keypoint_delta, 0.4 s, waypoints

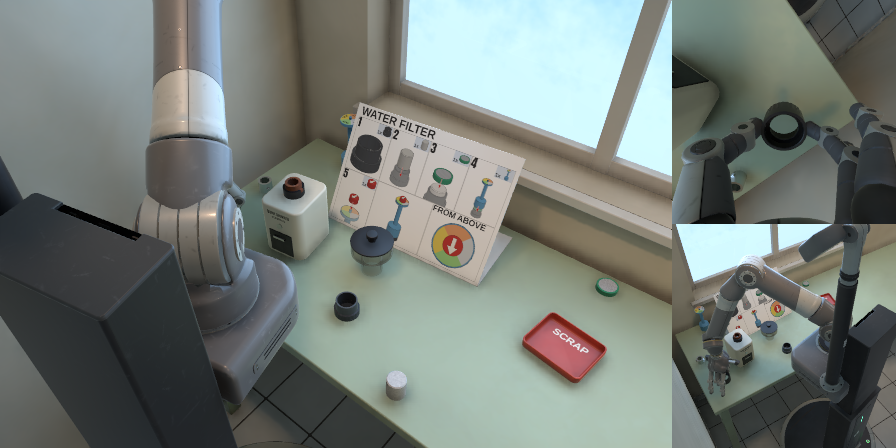R -324 908 1031, 0 100 -1, -100 0 -6, 53, tips 0 -39 176, 30 94 176, 0 37 178, -30 94 176. Base. Camera 993, -2 68 74, 100 4 0

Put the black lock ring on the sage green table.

R502548499484500501513499502t500516496i500500500m500476493 B500500500
